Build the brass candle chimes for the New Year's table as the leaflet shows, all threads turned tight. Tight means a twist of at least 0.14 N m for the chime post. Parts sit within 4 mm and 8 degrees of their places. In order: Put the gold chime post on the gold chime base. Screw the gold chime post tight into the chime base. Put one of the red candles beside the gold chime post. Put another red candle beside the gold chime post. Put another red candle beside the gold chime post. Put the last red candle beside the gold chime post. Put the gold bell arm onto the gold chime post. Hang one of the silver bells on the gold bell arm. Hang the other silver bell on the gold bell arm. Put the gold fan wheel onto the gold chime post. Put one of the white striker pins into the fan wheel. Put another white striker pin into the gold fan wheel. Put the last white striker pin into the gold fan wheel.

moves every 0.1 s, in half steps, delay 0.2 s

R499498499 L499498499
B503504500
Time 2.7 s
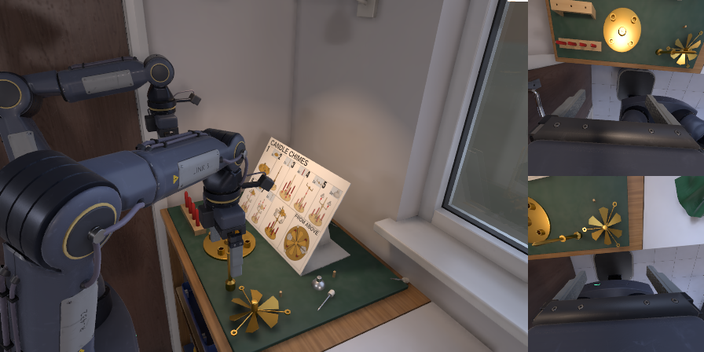C526 R482614395500600500544500410110e451542324 L437593468500600500544500410110e365544441

B512514501
R499500501 B521526501
B527534502
B526532502
B519523501
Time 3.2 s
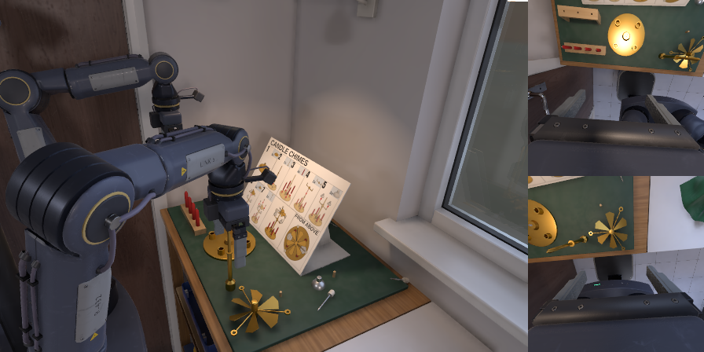C526 R484613403500600500544500410110e452542331 L439593477500600500544500410110e366544448

B508510500
hold
hold
hold
hold
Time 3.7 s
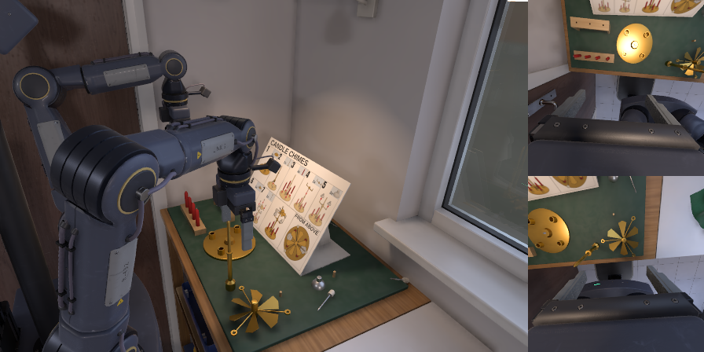C526 R486613414500600500544500410110e455542343 L441593487500600500545500410110e368545460

hold
hold
hold
R501500504501494499460
R504500513503486494460
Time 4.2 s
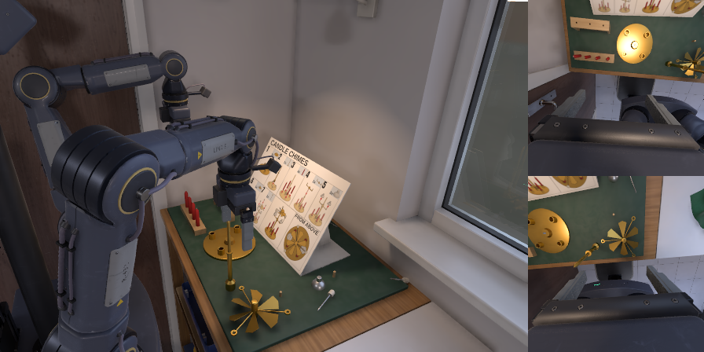C526 R486614414500600500544500410110e455542343 L441593488500600500545500411110e369544460

R508502523504478493460
R511502531507472490500
R514502534508468489500
R514502534508466489460
R511502534510466490465
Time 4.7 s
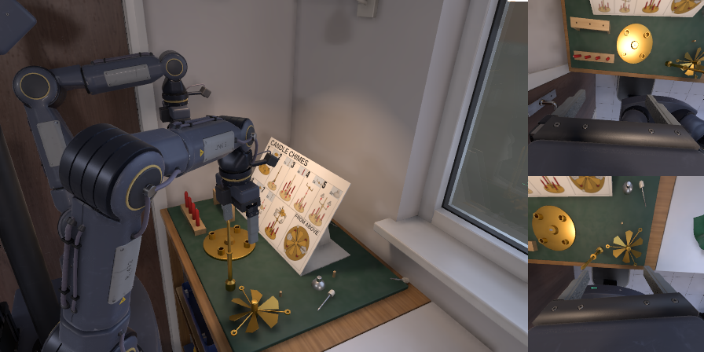C526 R489614420506600504560500420092e456543346 L441593488500600500545500411110e369544460

R513502533508468492500
R510502530508472492500
R507502527510474493500
R504504524508476494500
R506504525508476494500
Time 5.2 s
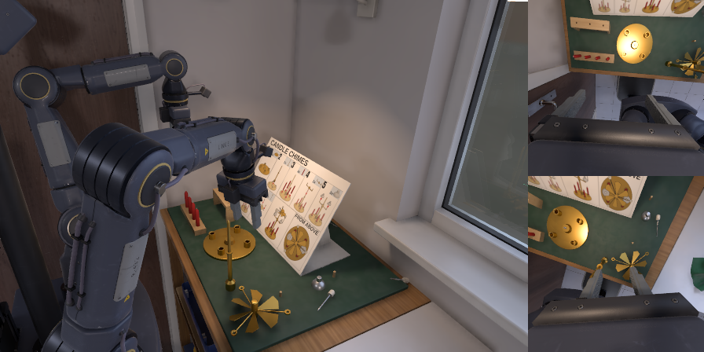C526 R492615429511598514580500440050e458543349 L441593488500600500545500411110e369544460

R506506528510474496500
R506506528510472496500
R504508530511472494500
R501510533513470496500
R501514535513468496500
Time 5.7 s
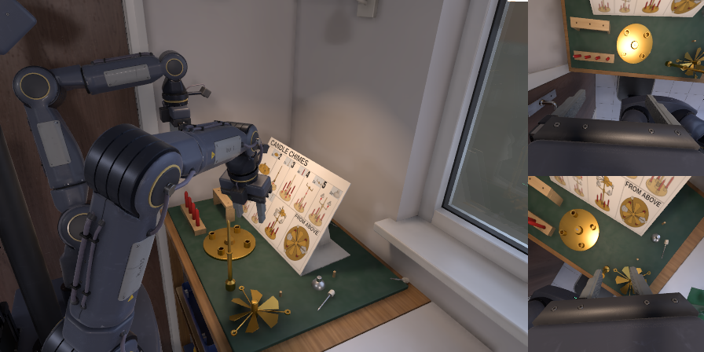C526 R494617436511597524591500459050e461544350 L441593488500600500545500411110e369544460

R503516537514466497500
R500518537514464497500
R496520535516466499500
R494522537514466500500
R494524537514466500500 L500500497500500500460
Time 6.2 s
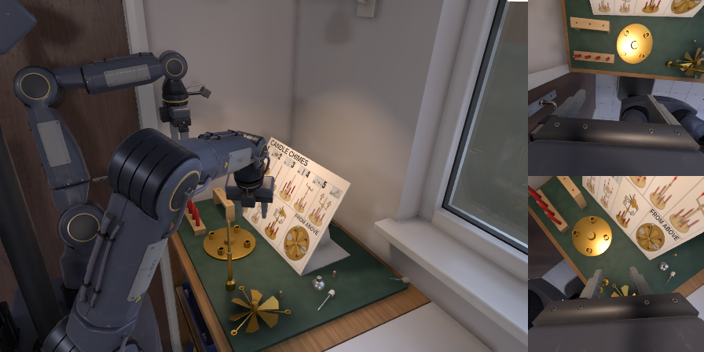C526 R495621446505593537599500488050e466546353 L441593488500600500545500411110e369544460

R493528538516464501500 L507502487500494500460
R490530535514464503500 L516506473500486500460
R487534535514464503500 L528512455500478500460
R484536535514466503500 L540518441500472500460
R483538534513466504500 L545520435500466500461
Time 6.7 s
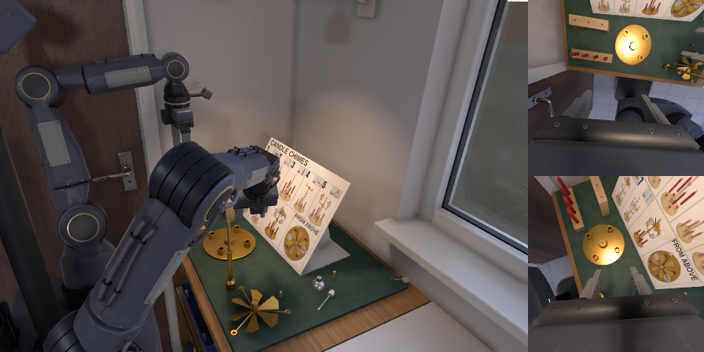C526 R493629457488587549597500524050e477552357 L443594484500600500551500414080e369544460

R483540534514464506500 L548520432500464500500
R483544534513464507500 L548522429500464500500
R483542534513466507500 L547522431501464499500
R480542534513466507500 L547520431500462497500
R480542534511466508500 L547520431499462499500
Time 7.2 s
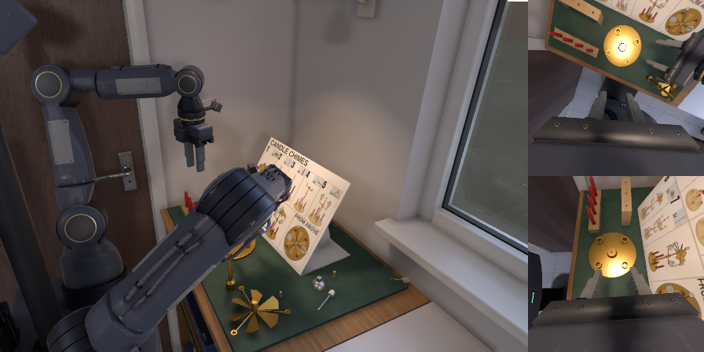C526 R489640467467579551584500554050e491565364 L456600467499600500575501433034e377544464

R479544533510466510500 L547520431499464499500
R477544531508470508500 L548522432500464500500
R476540527506480506500 L547520431500464500500
R476532521503488503500 L547522431499464499500
R486516511 L545522432499466499500
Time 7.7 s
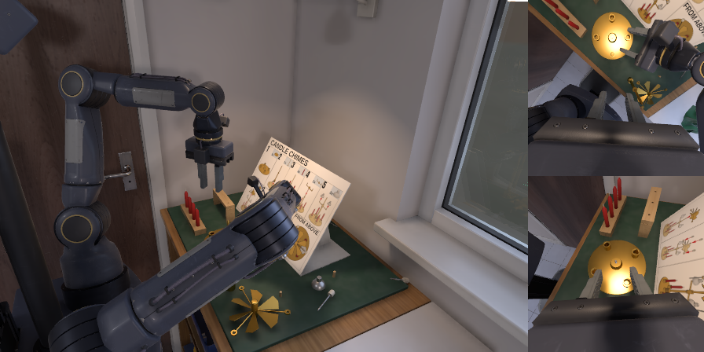C526 R484652476447572545565500576050e501584375 L469606449499600500593501462034e391545467

R494504503 L542522438500468500500
L530524456501476499500
L516526476500486497500
L503516492
hold
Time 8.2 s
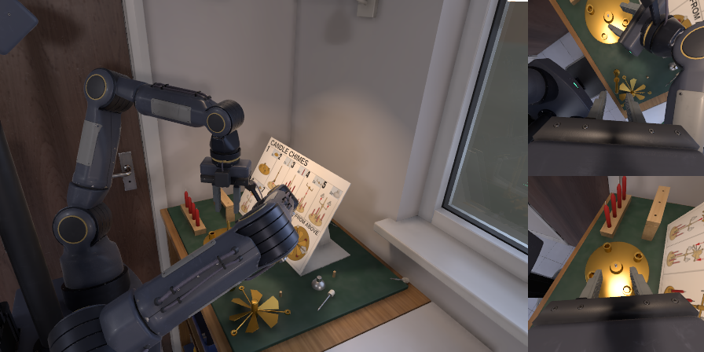C526 R481656478445571544562500578050e502588380 L479612435499600501599501487034e407546464

L499500499500500500500
hold
hold
L499498499
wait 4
R497498497 L497498497
hold
hold
hold
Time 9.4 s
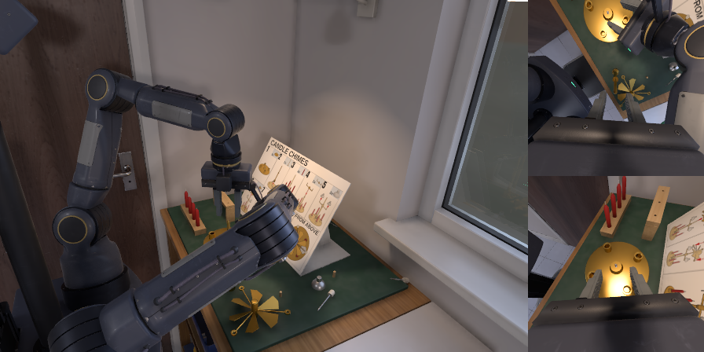C526 R481656478445571544562500578050e502588379 L480614434500600500599500489034e408546464

L497512497
L497528497
L496542499
L497548500
L497552500
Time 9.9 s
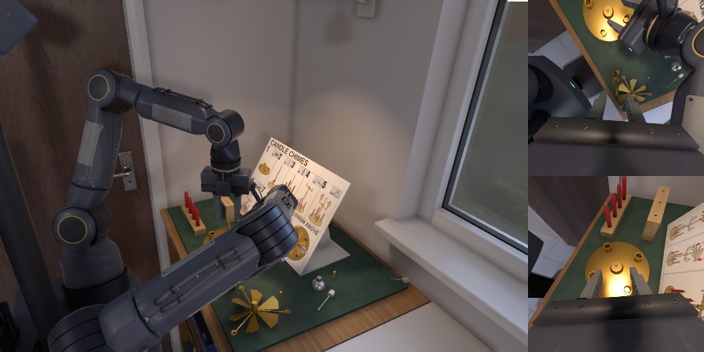C526 R481656478445571544562500578050e502588379 L480617434500600500599500489034e408546464

L497548497
L497542497
L499536499
L499530499
L499524499
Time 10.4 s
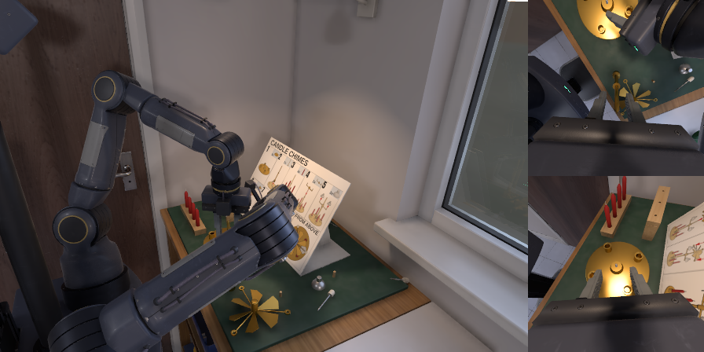C526 R481656478445571544562500578050e502588379 L479630434500600500599500489034e411547465

L499514499
hold
hold
L499498499500500500466
hold
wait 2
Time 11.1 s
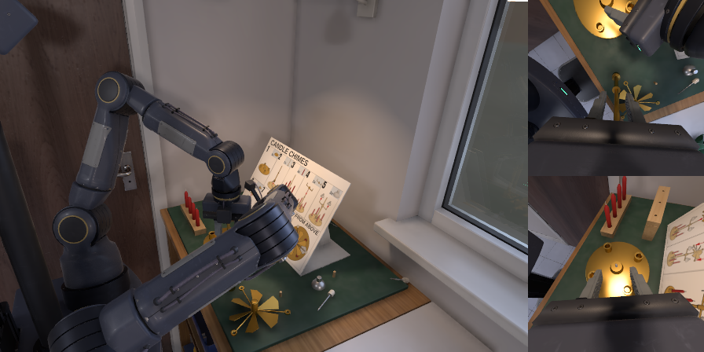C526 R481656478445571544562500578050e502588379 L480635434500600500599500489034e413548465

hold
hold
hold
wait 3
L499482499
L497464500
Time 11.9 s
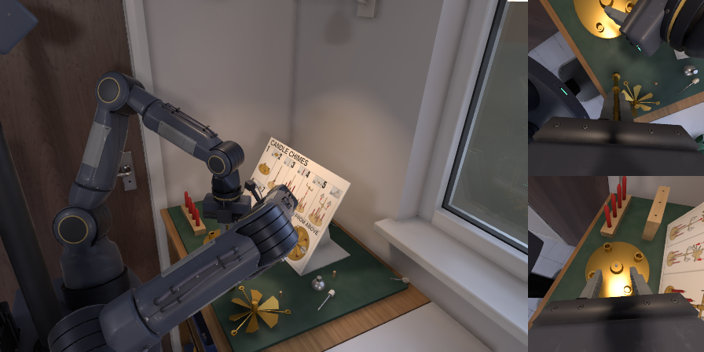C526 R481656478445571544562500578050e502588379 L480635434500600500599500489008e413548465

L494450503500498500500
L489444511500494500500
L473450533500484500500
L458462557500472500500
R497498500 L446468571500466500500
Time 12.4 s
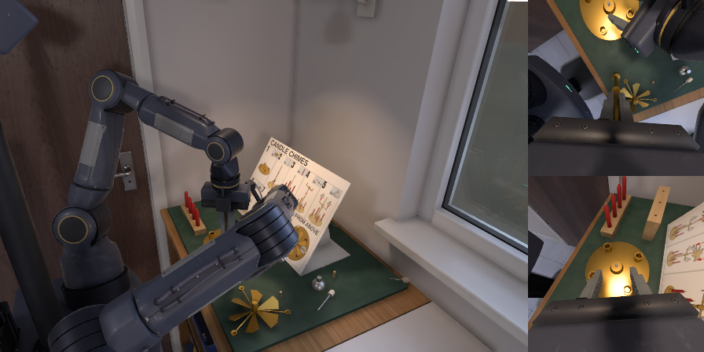C526 R481656478445571544562500578050e502588379 L479626435500600500600500491008e409547465

L445470575500464500500
L449474574500466500500
L456476575501466499500
L466480576501464501500
L482486578501464501500
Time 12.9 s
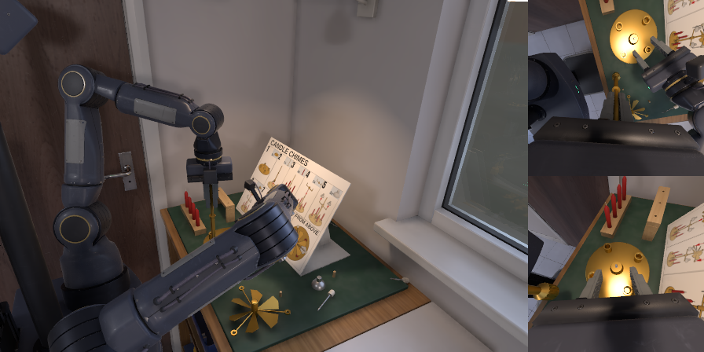C526 R481655478445571544562500578050e502588379 L466618453500600499598500520008e390544466

L504498569500470500500
L521506564501474499500
L533510549503478500500
L541514541501482501500
L542518537500484500500
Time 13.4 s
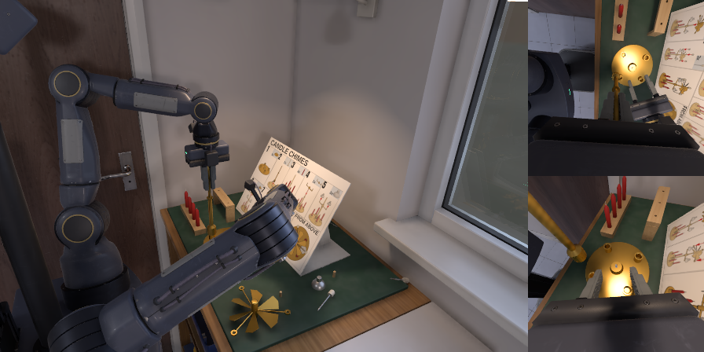C526 R481655478445571544562500578050e502588379 L464616472500600500588500548008e387544467

L540524534500486497500
L527528521501492499500e533512518
L514528511500496500500
L504516501500498500500
L499504499
